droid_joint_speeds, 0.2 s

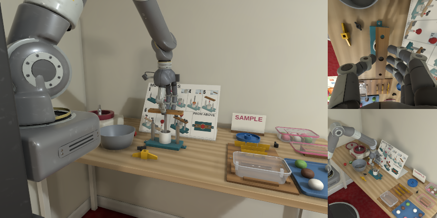R joints 22 21 8 112 -16 49 -25, 561 -131 178, 9 -1 -100, 100 0 9, 26, tips 0 -29 176, 30 21 178, 0 21 178, -30 21 178. Torso joints 780. Base. Camera -242 -390 355, 93 31 -21, 32 -95 1

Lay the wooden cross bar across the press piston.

[0.00, 0.04, -0.01, 0.02, 0.02, -0.07, 0.02, 0.92, 0.000, 0.000, 0.000, 0.000, 0.000, 0.000, 0.000, 0.000, 0.000, 0.000, 0.000, 0.000, 0.000, 0.000, 0.000, 0.00]
